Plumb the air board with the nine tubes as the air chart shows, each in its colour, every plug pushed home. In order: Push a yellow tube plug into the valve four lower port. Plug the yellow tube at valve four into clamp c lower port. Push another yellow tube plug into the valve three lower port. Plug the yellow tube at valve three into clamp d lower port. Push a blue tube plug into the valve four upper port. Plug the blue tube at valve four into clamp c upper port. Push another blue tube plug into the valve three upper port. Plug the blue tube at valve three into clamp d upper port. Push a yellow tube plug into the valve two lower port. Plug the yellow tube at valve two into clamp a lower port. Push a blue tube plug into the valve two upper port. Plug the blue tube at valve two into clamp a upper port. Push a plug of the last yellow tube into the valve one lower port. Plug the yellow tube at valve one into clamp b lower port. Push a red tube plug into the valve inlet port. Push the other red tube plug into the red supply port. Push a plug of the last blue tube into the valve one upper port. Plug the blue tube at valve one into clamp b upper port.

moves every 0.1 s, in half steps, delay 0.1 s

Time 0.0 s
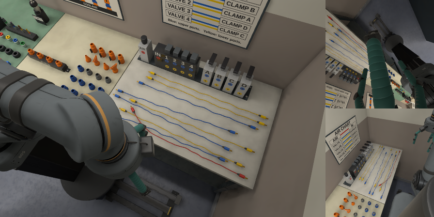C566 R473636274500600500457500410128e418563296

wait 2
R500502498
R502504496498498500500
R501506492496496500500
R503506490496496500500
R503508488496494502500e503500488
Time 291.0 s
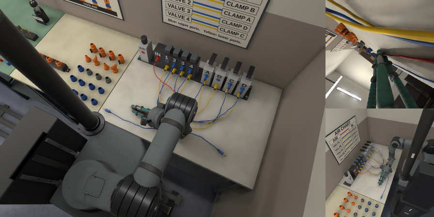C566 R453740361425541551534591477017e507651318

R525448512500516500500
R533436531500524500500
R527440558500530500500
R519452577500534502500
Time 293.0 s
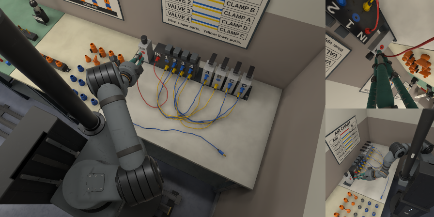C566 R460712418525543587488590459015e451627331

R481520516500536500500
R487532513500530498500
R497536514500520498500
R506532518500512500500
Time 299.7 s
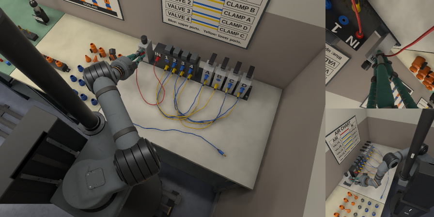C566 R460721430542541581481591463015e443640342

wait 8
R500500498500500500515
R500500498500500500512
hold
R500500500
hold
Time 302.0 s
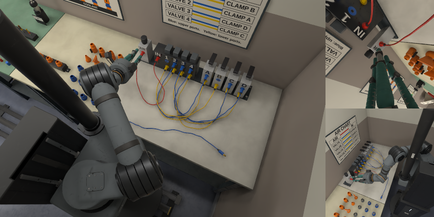C566 R456711421527541587488591461027e448628331

R493508470498460500500e555486487
R493508464498460500500
R491506461500460502500
R488508455500460502500
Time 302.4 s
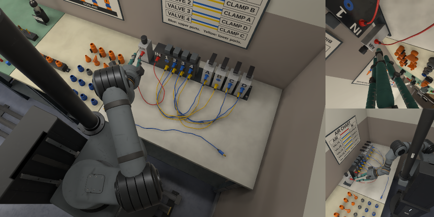C566 R455712414502541591500591459027e459625327

R486510449498460500500
R483510445498460500500
R483510441498462502500
R480512435498460502500
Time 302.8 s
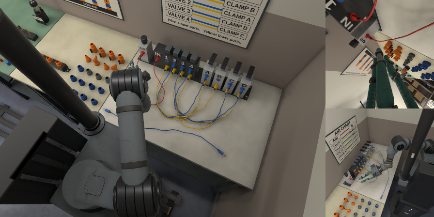C566 R452713404476542588512591460027e471625325

R478514432500460500500
R478516430500460500500
R473516426498460502500
R473516424498460502500
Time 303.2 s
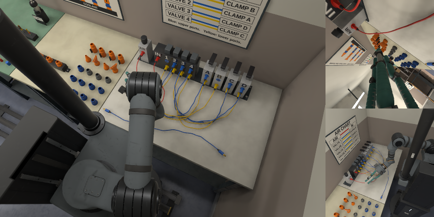C566 R447716389453542578523591465027e482626323

R475518420498460500500
R475518420500460500500
R473520418500460500500
R471522420498460500500
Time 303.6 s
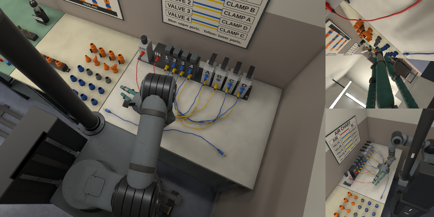C566 R442719372433542561532591472027e491629322

R471526424498460500500
R473540440500464500500
R474552458500468500500
R478552480498476500500
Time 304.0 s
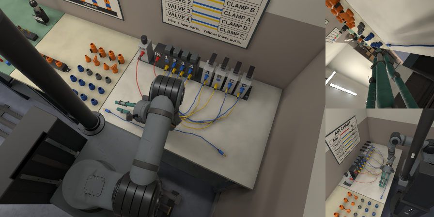C566 R437725357419542541538591482027e497635324

R484542497498486500500
R492524501
hold
R502500500500500498500
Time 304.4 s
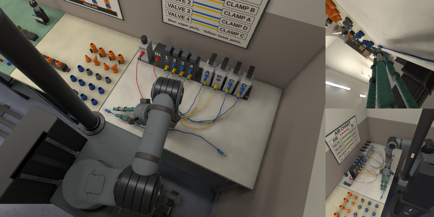C566 R433734354414541530539591486027e496644328

hold
hold
hold
hold
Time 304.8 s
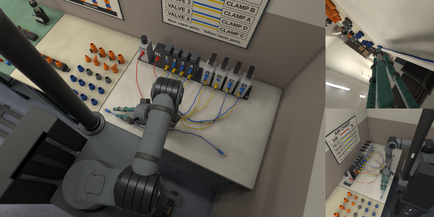C566 R433734354414542530540591486027e496644329

R480502506
R461506511500498500500
R443512517500496500500
R438516521500496500500
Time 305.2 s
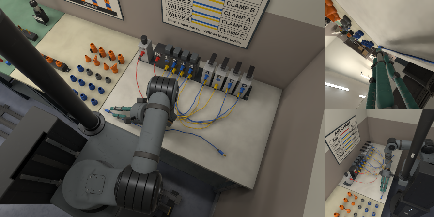C566 R428735356414542529540591487027e493644330

R451520518
R471522513
R489518507e486518499
R498510502500500500473
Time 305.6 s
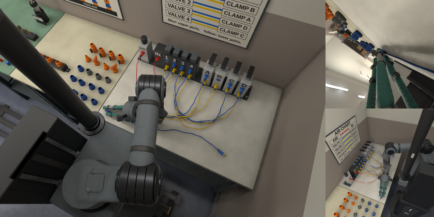C566 R418739359413542527540591487027e483648335

R502508500
R502508500
R500510500
hold
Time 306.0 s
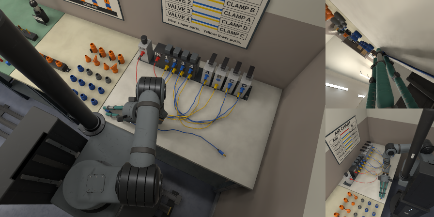C566 R418740359413541527539591488027e483650335

hold
hold
hold
hold
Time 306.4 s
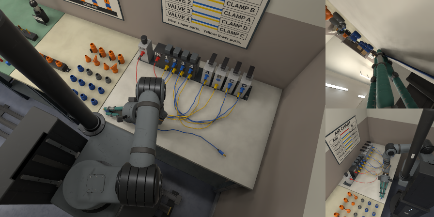C566 R418740359413542527540591487017e483651335

hold
hold
hold
hold
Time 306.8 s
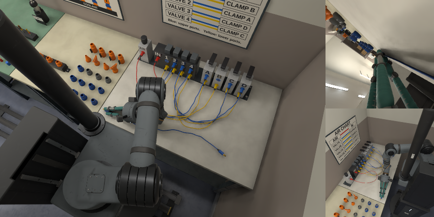C566 R418740359413542527540591487016e483651335

hold
hold
hold
hold
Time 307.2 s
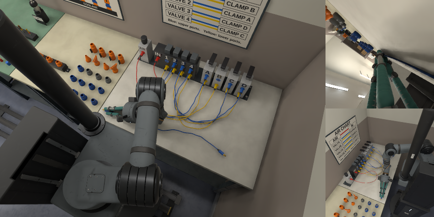C566 R418741359413542527540591487015e483651335

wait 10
R504486500500506498500
R510466503500510498500
R519446510500516500500
R528438520500524502500
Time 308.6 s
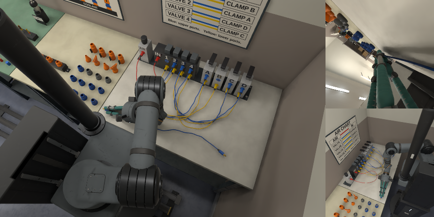C566 R419737359415543531540590486015e483646333

R538446539500530502500
R545460554500534502500
R550470562500534500500
R552472564500536500500
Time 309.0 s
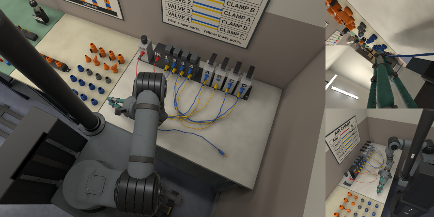C566 R427726367423543548536590477015e484635329

R552474564500536500500
R552474562500536500500
R551474560500536500500
R551474558502536500500
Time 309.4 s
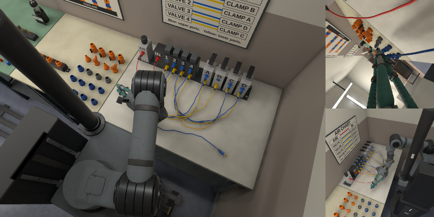C566 R438720381438543566529590468015e484629327

R553476554502538498500
R554480549500538498500
R554482545500536500500
R556484541500536500500
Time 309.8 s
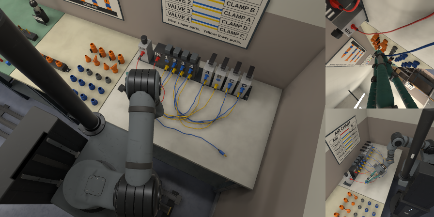C566 R449715393459543580520590462015e480625324

R557488537500536498500
R557490531500536498500
R560494525500538500500
R562498519500538500500
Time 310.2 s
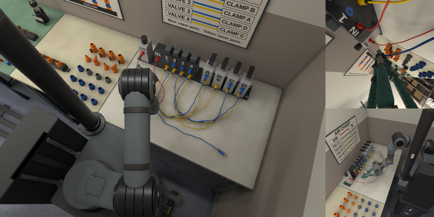C566 R461712402481543588509590458015e476622323

R563504513500536498500
R565506508500536498500
R562508503500536498500
R560512499500536498500
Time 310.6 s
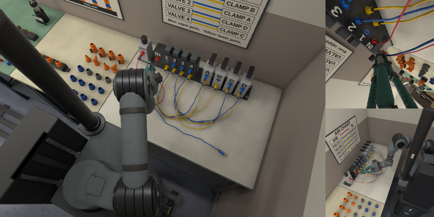C566 R475712405505544590497590456015e473623323

R550524500500532498500
R536534503500526500500
R523536510500518500500
R515530515500510498500
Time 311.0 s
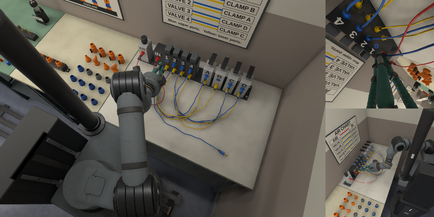C566 R486717405526544586487590458015e469628325

R507516511
R502506504500502500500
hold
hold
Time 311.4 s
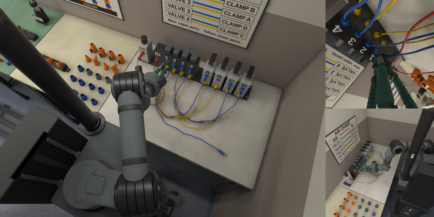C566 R489721408530543585486590459015e468632328

hold
hold
hold
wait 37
R500498504502508500500
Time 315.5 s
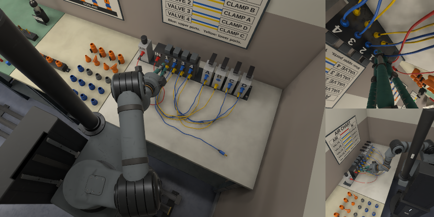C566 R488721408530543585486590459015e468632328

R501498508502514500500
R501498512502516498500
R503498512502514498500
R505498510502508500500
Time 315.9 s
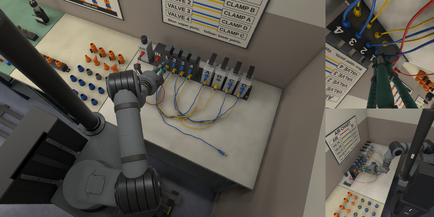C566 R489721409538542582482591462015e465633329

R505498508502504500500
R505498508500502500500
R505500512
R505500514
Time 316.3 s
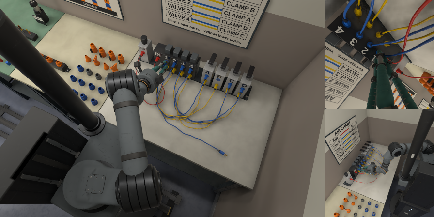C566 R490720411541542581481591463015e464634331

R507500513
R507498515
R510498519
R510498519502500500500
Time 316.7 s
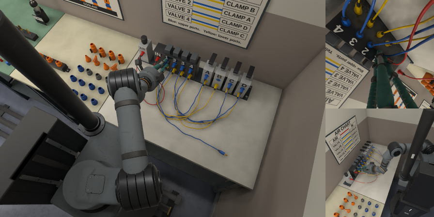C566 R491720413541543581481591462015e465634332

R510498521
R510498519
hold
R505498512
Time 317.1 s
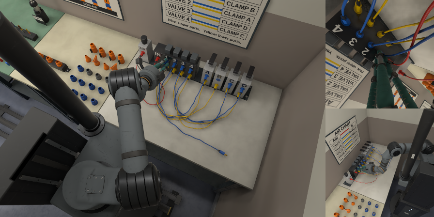C566 R491720414541543581481590462015e465634333

R503498506
R500500502
R498500498
R498500496
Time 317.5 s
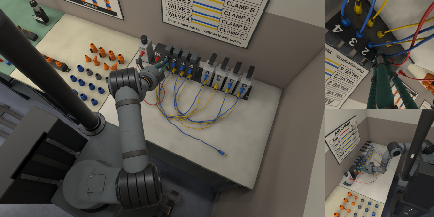C566 R491720414541542581481591463015e465635332

hold
hold
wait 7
R498500496500500500514
R498500498500500500512
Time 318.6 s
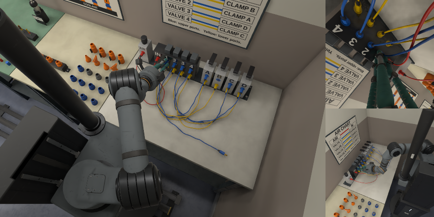C566 R491720414541541581481591463015e465635332

R500500500
hold
hold
hold
